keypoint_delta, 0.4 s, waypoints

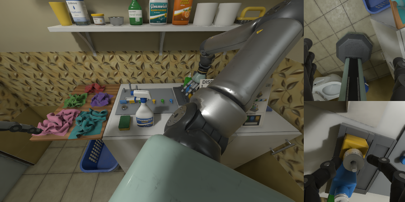R 314 447 593, -2 100 -1, -91 -2 -42, 41, tips 0 -30 145, 23 102 129, 0 28 146, -23 102 129. L -392 276 101, 0 100 0, 49 0 87, 126, tips 0 76 145, 23 -74 147, 0 -74 147, -23 -74 147. Base. Head -61 42. Camera 1408, 0 68 74, 100 0 0

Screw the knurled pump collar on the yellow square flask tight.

R500500502467501525538501470t500501500i500500500m500500500r500500500 L500500500500500500500500500 B500500500
